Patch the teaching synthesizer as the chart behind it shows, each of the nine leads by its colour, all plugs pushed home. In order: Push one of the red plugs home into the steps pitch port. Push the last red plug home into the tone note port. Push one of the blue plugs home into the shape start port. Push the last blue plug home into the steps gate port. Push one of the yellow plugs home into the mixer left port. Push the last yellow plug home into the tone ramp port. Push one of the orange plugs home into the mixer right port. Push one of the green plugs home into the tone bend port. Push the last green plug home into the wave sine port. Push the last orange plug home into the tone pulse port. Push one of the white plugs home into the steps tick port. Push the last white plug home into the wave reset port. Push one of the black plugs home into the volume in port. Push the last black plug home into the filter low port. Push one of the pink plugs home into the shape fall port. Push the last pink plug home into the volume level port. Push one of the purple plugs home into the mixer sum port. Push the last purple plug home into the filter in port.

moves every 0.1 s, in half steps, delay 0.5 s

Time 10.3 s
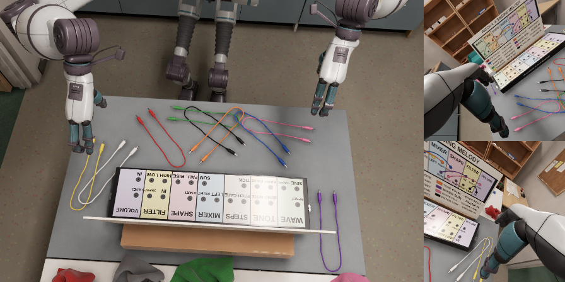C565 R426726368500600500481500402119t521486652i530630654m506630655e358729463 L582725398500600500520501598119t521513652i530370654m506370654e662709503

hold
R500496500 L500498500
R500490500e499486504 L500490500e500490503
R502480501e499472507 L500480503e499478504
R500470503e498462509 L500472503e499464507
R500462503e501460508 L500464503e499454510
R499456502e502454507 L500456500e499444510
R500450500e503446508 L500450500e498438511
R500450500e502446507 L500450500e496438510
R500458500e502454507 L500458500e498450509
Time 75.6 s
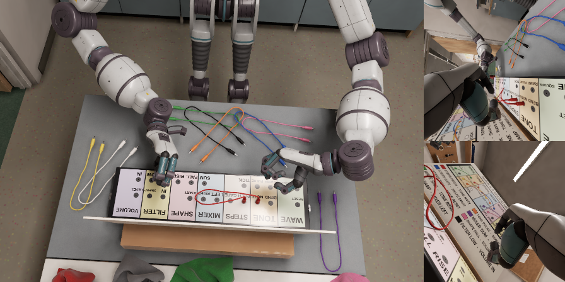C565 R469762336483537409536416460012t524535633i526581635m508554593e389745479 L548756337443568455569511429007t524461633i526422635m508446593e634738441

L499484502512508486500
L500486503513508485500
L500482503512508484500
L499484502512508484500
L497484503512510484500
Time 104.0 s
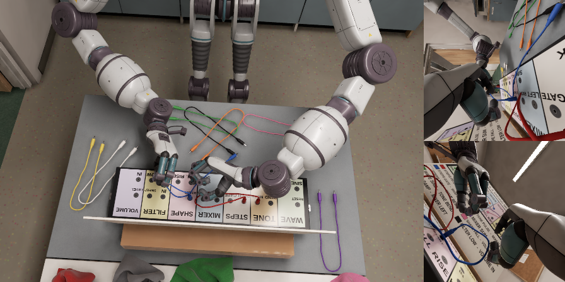C565 R469761336483536408536416460012t524535633i526581635m508554593e389745479 L493764337427555459556513418007t524461633i526422636m508446593e622718415

hold
hold
L502500504503500497500t500503500i500497500
L505500507505498491500
R505502497503498503500 L509498511508496485500t500503500e513464488
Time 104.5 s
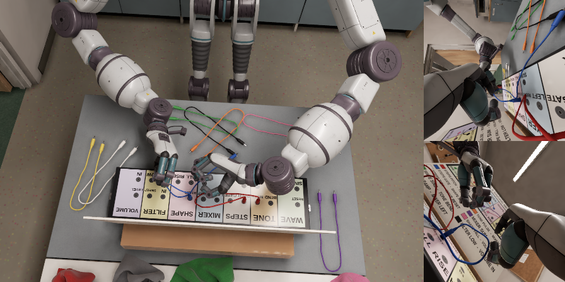C565 R469762336483536408536416460012t524535633i526581635m508554593e389745479 L494763338427555460555514418007t524461633i526422636m508446593e623718415

R509502492507496504500 L510496516513496479500e516452482
R519502485515494508500 L513496522517496472500
R528508480522492511500 L514500526521498468500
R532502472523492513500 L516494522521498468500
R531502474523492513500 L516496522522500469500
R524506481518494510500 L516498524523500467500e481446470
R515502489513496506500 L514496526523500467500e477448469
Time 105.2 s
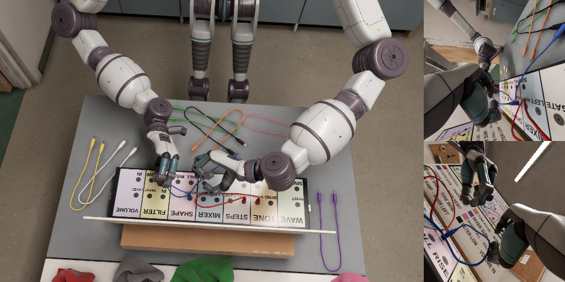C565 R470762335483539409538418458012t524535633i526581635m508554593e389744477 L496763341435566462559513420012t524464633i526419636m508446593e626709412

L514494523521502468500e473452471
L513500525523502467500e467462471
L513498525523500467500e463466473
R500500500 L513498525523500467500e460468476
L513498522522500469500e459472477
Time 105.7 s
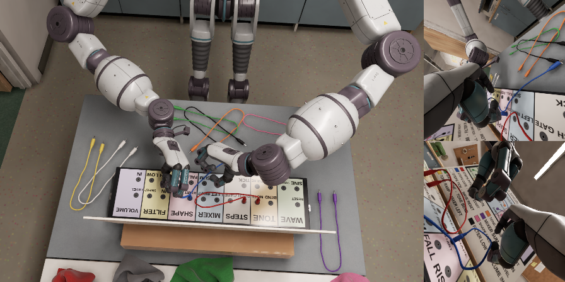C565 R478764329484553417549431447012t524535633i526581635m508554593e389739467 L502763348458588476564510424012t524464633i526419636m508446593e624695404

L514506523524500470500e455482479
L513516525525500469500e453490480
Rt501501499 L513520522522500469500
L511530521519500472500
L511538518518500476500
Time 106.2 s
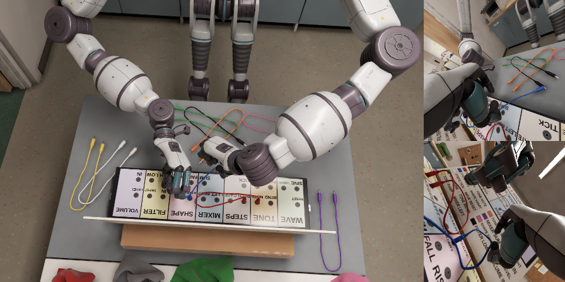C565 R478763329484554418550433446012t524535633i526581635m508554593e388738466 L507763356486599495566506425012t524465633i526419636m508446593e615686398

L510546516517500478500
L508552515514500481500e454522494
L505542510509502487500e464514495
Rt500500501 L503526505505502491500
L502514504
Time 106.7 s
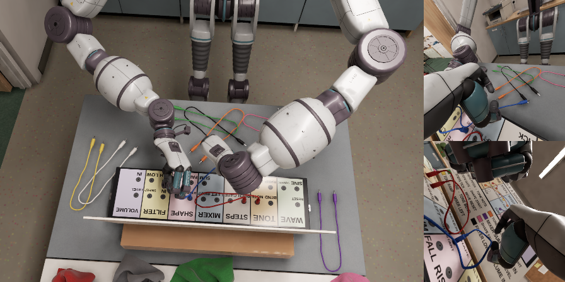C565 R478764329484554418550433446012t525536633i526581635m508554593e388738466 L511769362512598515567503426012t524464633i526419636m508446593e604686394

hold
Rt499500500
L500500500
hold
Rt500499500
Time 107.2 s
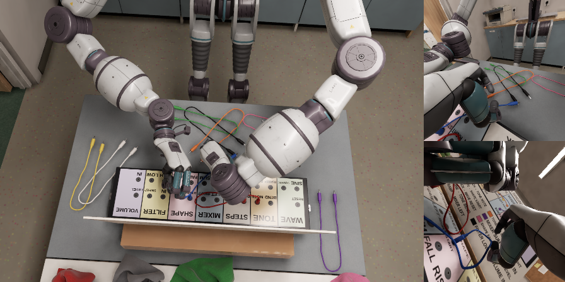C565 R478764329484555418550433446012t525536633i526581635m508554593e388738466 L514779366525594525567502426012t524464633i526419636m508446593e596690393

L503504503
L508514507
L515532513
L524548521500502500500
Rt501500500 L530560529500504500500e516526512
L532564531502504501500e516526512
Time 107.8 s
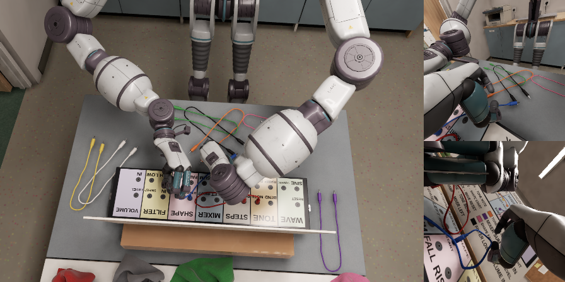C565 R478764329484554418550433446012t524535633i526581635m508554593e388738466 L514779366525594524567502426012t524465633i526419636m508446593e596690393

L529556525
L521546518500502500500
Rt500501500 L512530511
L506522508
R500502500 L505524507
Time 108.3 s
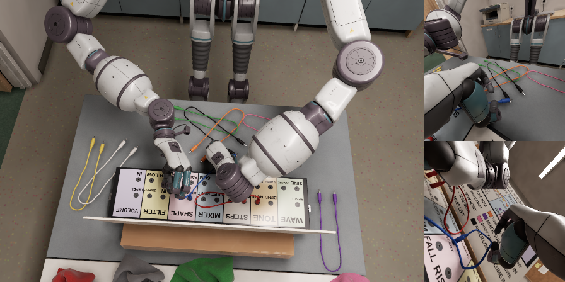C565 R478764329484554418550433446013t524535633i526581635m508554593e388738466 L520792372525594524566502425012t524465633i526419636m508446593e600696396

L503522503
L500514500
hold
L502512501
Li499499500
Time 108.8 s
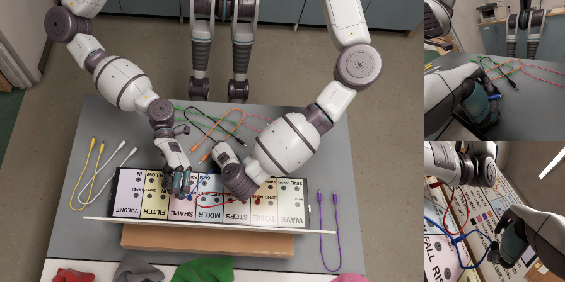C565 R478764329484554418550433446012t524535633i526581635m508554593e388738466 L524800375525594524565502424012t524464633i526419636m508446593e602700398

Lt498502502
Lt498500502i499501501
L502510501t498496502i500504501
L502508501
Rt500499500 Lt499497501i501505500
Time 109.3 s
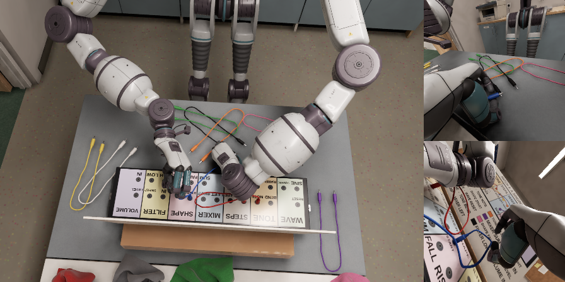C565 R478764329484555418550433446012t524536633i526581635m508554593e388738466 L524801375525594523565502424011t525464632i526419635m508446593e601702398

Lt499498501i501505500
Li501505500
Lt499498501i500505500
Lt499498501i500505500
Lt499497501i501505500
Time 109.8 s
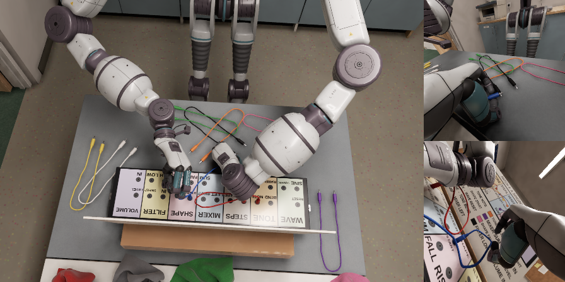C565 R478764329484555418550433446012t524536633i526581635m508554593e388738466 L524801374525594523565501424006t525461632i526423635m508446593e602701398

Rt500501500 Lt499500500i500501499
Lt499497499i501503498m500500498
Lt499494498i501506497m500501496
hold
L500502503m500500496
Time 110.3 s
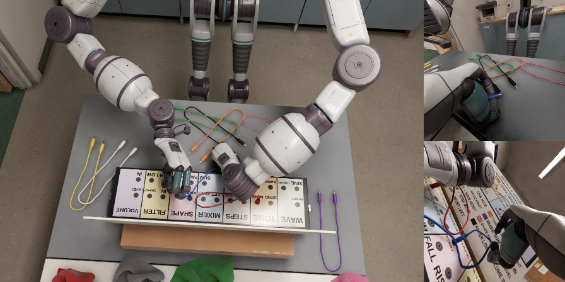C565 R478764329484554418550433446013t524535633i526581635m508554593e388738466 L524801374525594523565501424001t526459633i527430636m508446593e601702398

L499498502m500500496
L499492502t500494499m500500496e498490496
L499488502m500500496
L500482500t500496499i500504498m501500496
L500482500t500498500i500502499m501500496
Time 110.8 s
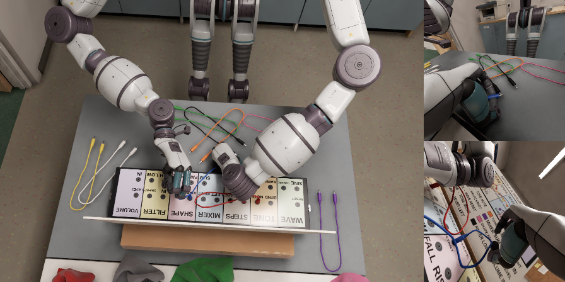C565 R478764329484554418550433446012t524536633i526581635m508554593e388738466 L524802375525594524565502424000t525459632i528432635m508447588e602702398

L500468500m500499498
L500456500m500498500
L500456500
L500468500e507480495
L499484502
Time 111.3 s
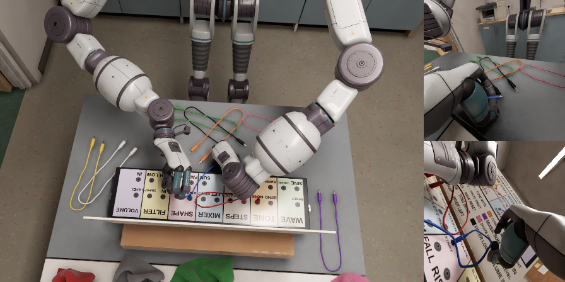C565 R478764329484554418550433446012t524536633i526581635m508554593e388738466 L524798375525594524565502424000t524458633i527431635m509447582e603699398

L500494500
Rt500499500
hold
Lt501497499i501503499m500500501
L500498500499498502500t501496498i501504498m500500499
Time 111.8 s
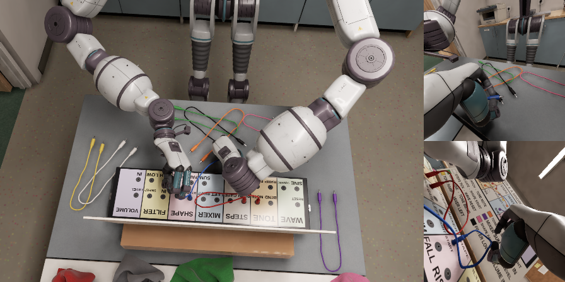C565 R478764329484554418550433446012t524536633i526581635m508554593e388738466 L524789375525594524565502424000t524459633i527431635m509445582e606695397

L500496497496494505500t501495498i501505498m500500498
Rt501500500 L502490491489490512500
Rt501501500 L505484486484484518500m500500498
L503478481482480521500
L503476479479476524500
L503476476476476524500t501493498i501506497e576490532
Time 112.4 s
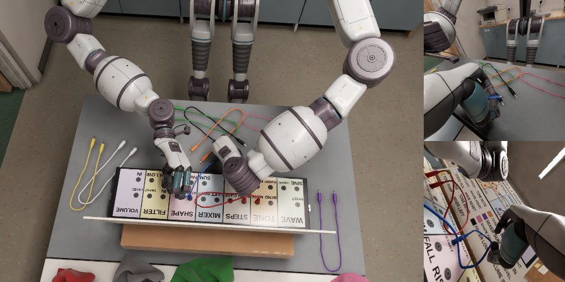C565 R478764329484554418550433446013t524535633i526581635m508554593e388738466 L524788375524594523566502425000t524458633i528431635m509445581e607694397

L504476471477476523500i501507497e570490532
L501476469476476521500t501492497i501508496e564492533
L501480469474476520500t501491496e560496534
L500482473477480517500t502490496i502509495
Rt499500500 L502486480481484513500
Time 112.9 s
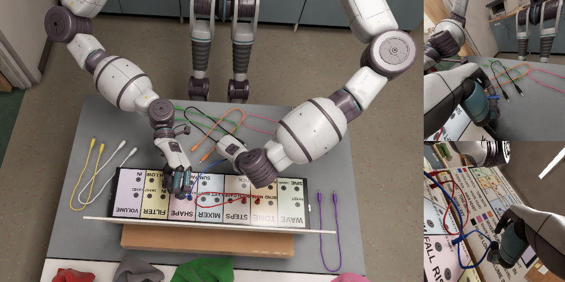C565 R478764329484554418550433446012t525535633i526581635m508554593e388738466 L523784370507599512576502435000t524458633i528432636m509445579e621692402

L500490484485486511500
L499490483486488509500
L498490485485488508500t501493497i500507497m500499499
L499490483485488508500t501496498i500504498
L499490486485488508500t501495497i500505497
